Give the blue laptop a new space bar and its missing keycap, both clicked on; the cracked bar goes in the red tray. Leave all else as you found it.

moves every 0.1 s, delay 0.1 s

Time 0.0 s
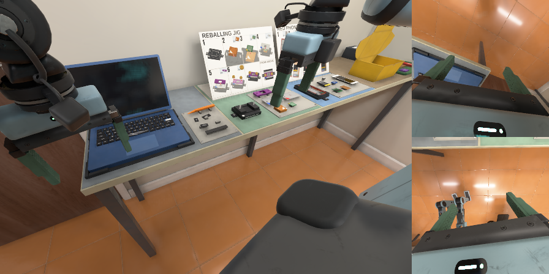C542 R550546333500600500578500562110e617508300 L449561296500600500421500438110e406524234 E462541

hold
E510501
E534504
E560506
E574508
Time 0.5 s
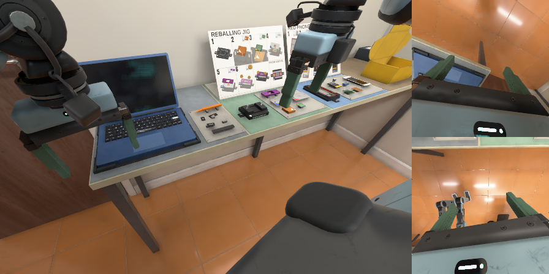C543 R562546327500600500585500553110e625508287 L457560301500600500415500448110e408524245 E468542

E564507
hold
hold
hold
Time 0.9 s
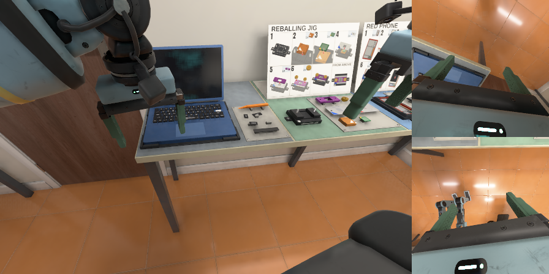C544 R582545311500600500594500534110e635507258 L474560309500600500405500468110e414524264 E481544

hold
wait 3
B502500499
B510500496
B522499490
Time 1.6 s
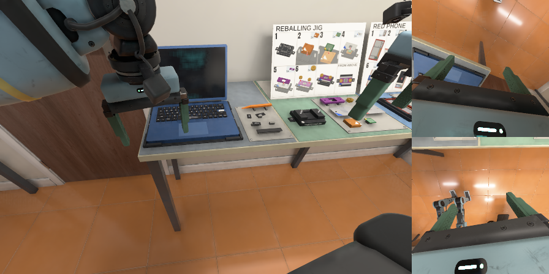C544 R582545311500600500594500533110e636507258 L475560309500600500405500468110e414524265 E481544

B535498485
B546497481
B554496477
B559496474
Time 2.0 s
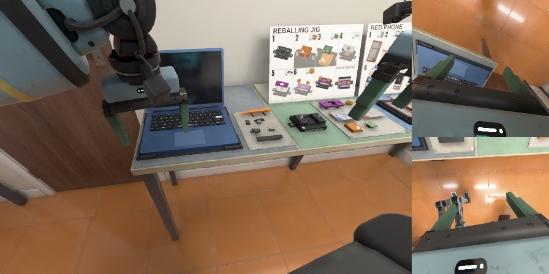C544 R582545311500600500594500533110e636507260 L475560309500600500405500468110e414524269 E481544

B563496473
B564496473
B562496473
B557496475
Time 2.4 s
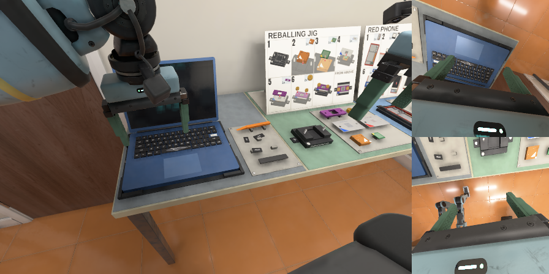C544 R582545311500600500594500533110e636507259 L475560309500600500405500468110e415523269 E481544

B550497478
B542497482
B532498486
B520499491
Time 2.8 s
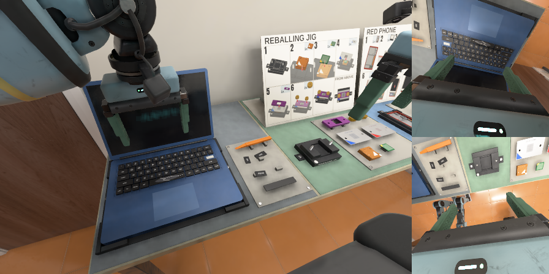C544 R582545311500600500594500533110e636507257 L475560309500600500405500468110e415523264 E481544

hold
hold
hold
hold
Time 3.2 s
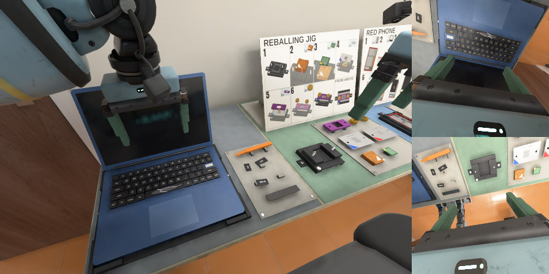C544 R582545311500600500594500533110e636507258 L475560309500600500405500468110e415524265 E481544

hold
hold
hold
hold
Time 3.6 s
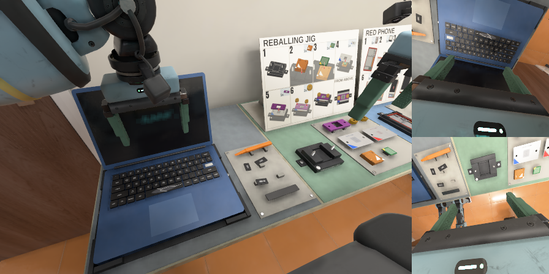C544 R582545311500600500594500533110e636507258 L475560309500600500405500468110e415524265 E481544

L498500500
L493499499500498500500
L487498496500496500500
L480497494501494501500
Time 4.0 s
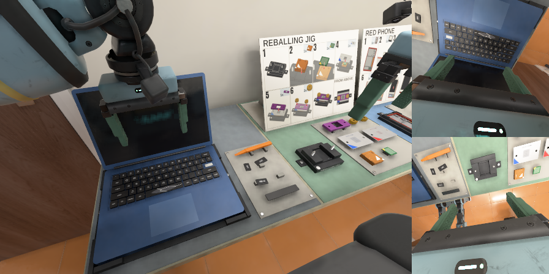C544 R582545311500600500594500533110e636507258 L473560309500600500406500466110e412524264 E481544

L473496492501493501500e478493487
L468495489501491501500e473493483
L464495486501489501500e469495479
L461496482501488500500e467494475
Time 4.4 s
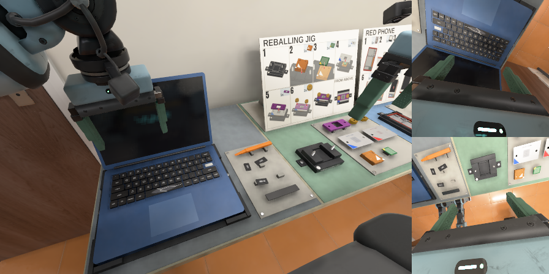C544 R582545311500600500594500533110e636507258 L460558305499600502411500455110e400521257 E481544

L459497478500487500500e466494471
L458497474500486501500e466496468
L459498471500486501500e467497465
L461500469500486500500e468499462
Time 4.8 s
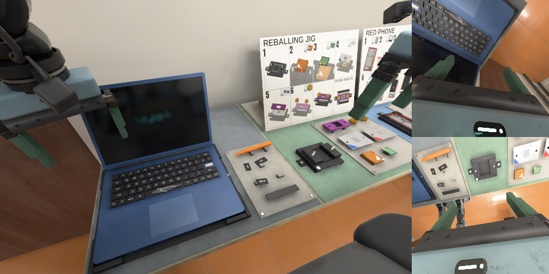C544 R582545311500600500594500533110e636507258 L443556295498600503422500438110e385519242 E481544

L464502467499486500500e470501460
L468503465499486500500e474503461
L473503465499487499500e477504461
L476504467499488499500e481504463
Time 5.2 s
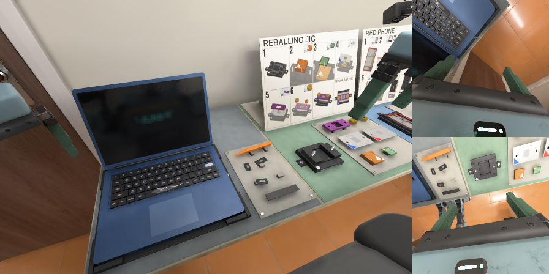C544 R582545311500600500594500533110e636507258 L427557280498600502437500423110e373520225 E481544

L480505470499489499500e485504466
L485505473499490499500
L489504477499492499500
L492503482499494499500
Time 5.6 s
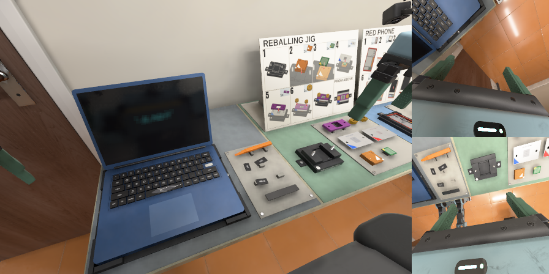C544 R582545311500600500594500533110e636507258 L419559267499600501450500413110e368523212 E481544

L495503488499496500500
L497502494499498500500
hold
L500500500
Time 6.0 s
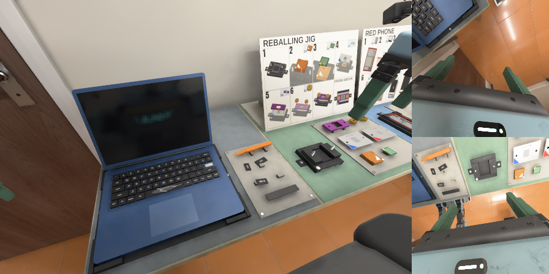C544 R582545311500600500594500533110e636507258 L417560263500600500454500411110e366524208 E481544

hold
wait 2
R501501500
R502502501500500501500
R503503501500499502500
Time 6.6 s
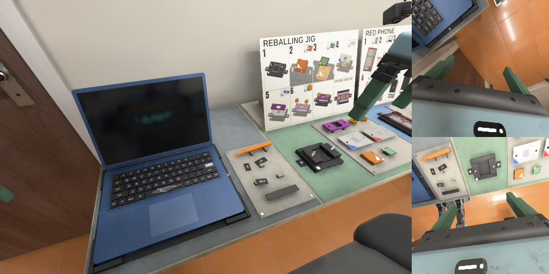C544 R583546311500600500594501533110e636508258 L418560263500600500454500411110e366524208 E481544

R505505501500499502500e504506497
R506507502500499503500e505508496
R507509502500498504500e506512497
R508511503499497504500e507515498
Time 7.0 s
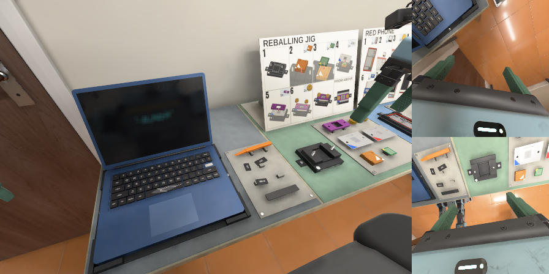C544 R585549312495600500594505535110e639512256 L418560263500600500454500411110e366524208 E481544

R507513504499496505500e507517499
R506516504500495506500e507520499
R505518504500495506500e507523500
R502520505500493506500e506526503
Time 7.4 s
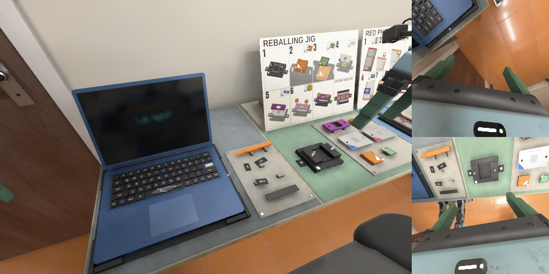C544 R588555314486599498590513541110e642521256 L417560263500600500454500411110e366524208 E481544

R499521506500492507500e504526505
R495523507500490507500e503528507
R491524507500489506500e500526511
R486524507500488506500e499526513
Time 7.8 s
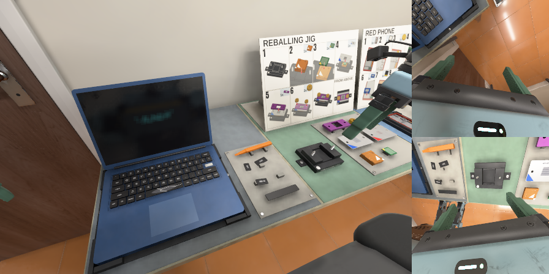C544 R586565316476597495581522554110e643533259 L417560263500600500454500411110e366524208 E481544

R482524508501486506500e496527516
R478522509502484506500e494527519
R474522509502483505500e491524522
R471520509502482504500e488518524
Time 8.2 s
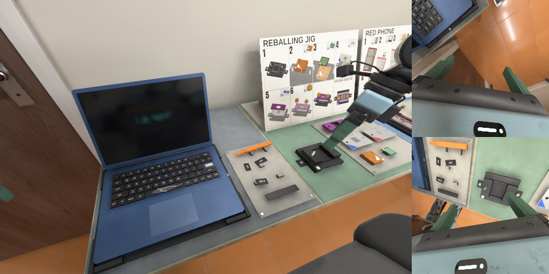C544 R577576320469595491564528572110e640545267 L417561263500600500454500411110e366524208 E481544

R468517508503481503500e485513526
R466515507504480502500e483513526
R465513507505480501500e481508527
R466511506505479500500e481502526
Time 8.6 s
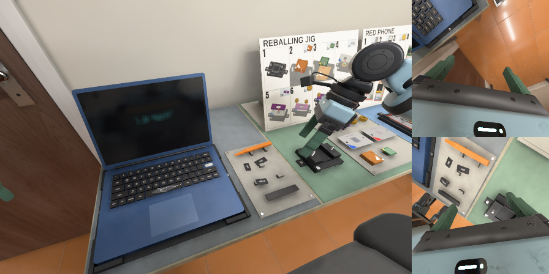C544 R562582324470594487539525589110e632550279 L417560263500600500454500411110e366524208 E481544

R467508505505479499500e479500526
R468506505506480498500e478497525
R470505504506481497500e480493522
R474504504507482496500e479490521
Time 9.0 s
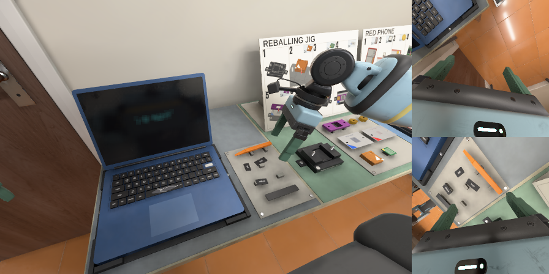C544 R548585326477596486510517598110e623548290 L418560263500600500454500411110e366524208 E481544

R477502504507482496500e479488519
R480501504506483495500e480487517
R483500504506485494500e481485515
R486500504506487494500e483484512
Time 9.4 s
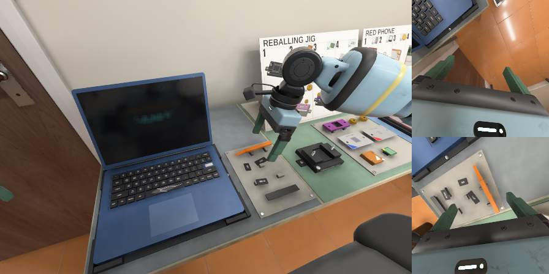C544 R540586327486599490488509599110e616544296 L418560263500600500454500411110e366524208 E481544

R489499504506488495500e486485509
R491499504505490495500e487487508
R493499504504491495500e488490507
R495498504503493496500e490489505
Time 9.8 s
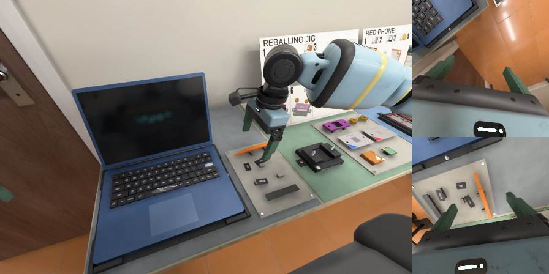C544 R535585329496600497470502595110e608536302 L418560262500600500454500411110e366524208 E481544

R497499502503495497500e493490503
R497499501502496498500
R498499501
hold
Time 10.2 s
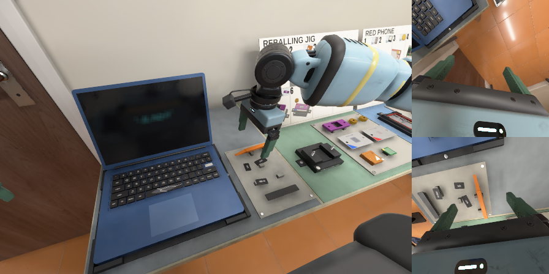C544 R534585330500600500464500593110e606534303 L418560263500600500454500411110e366524208 E481544

R500500500501500500500
hold
R500500500500500500500
R500501500499500500460
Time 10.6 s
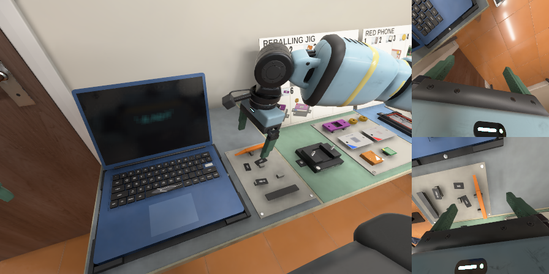C544 R534585330500600500464500593110e606534303 L418560263500600500454500411110e366524208 E481544

R500504500500500500460 L499499505500497498500
R500508499500500500460 L498499510500494496500
R499510498500499500460 L498499517499492493500
R499510498500499500460 L497498523498489491500e502499507
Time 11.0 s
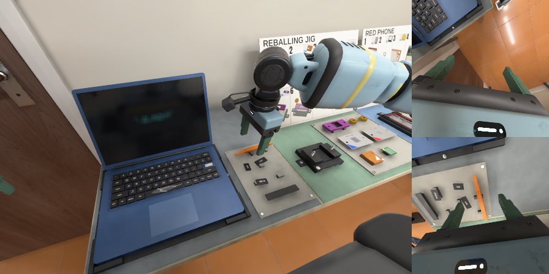C544 R534588330500600500463500593063e606535303 L417560267506600499461502408110e367525210 E481544

R500510499500500500460 L497497526498487490500
R500511500500500500474 L497497527498487489500
R500511500 L496497527498487489500
R500510500e500501500 L496497528498487489500
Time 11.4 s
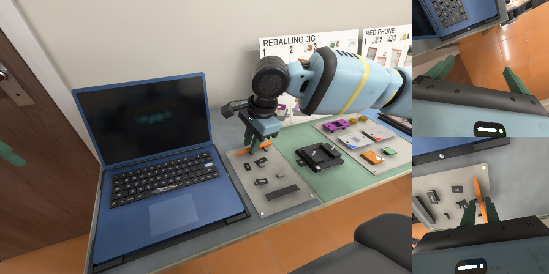C544 R533592329500600500463500593022e606537303 L415558278522597498481502402110e368525214 E481544

R500506500e500499500 L497497528498487489500
R500502500500500500478 L496497527498487489500
R500500500 L496497527498487489500
L496496528498486490500
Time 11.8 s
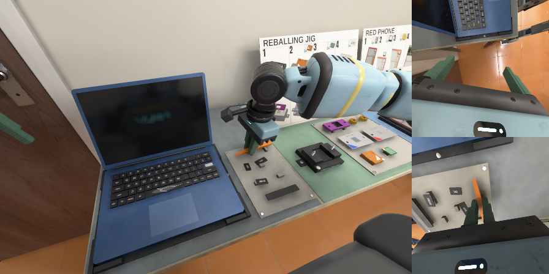C544 R534594329500600500463500593011e606537303 L414557291539592500501500400110e369527220 E481544

L496496529499486490500
L496496528499487489500
L496496528498487489500e505502511
L496497529498486489500e506500513
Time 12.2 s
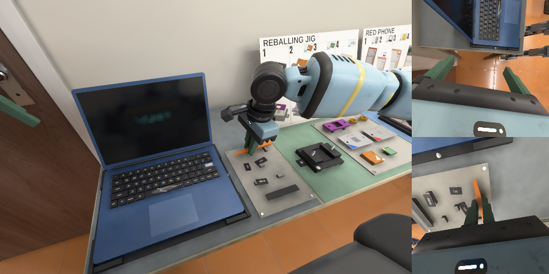C544 R534594329500600500463500593011e606537303 L412556303552585507521495402110e372528226 E481544

L496496529498486489500
L495496528498487490500
L495495528499487490500
L496497526499488490500
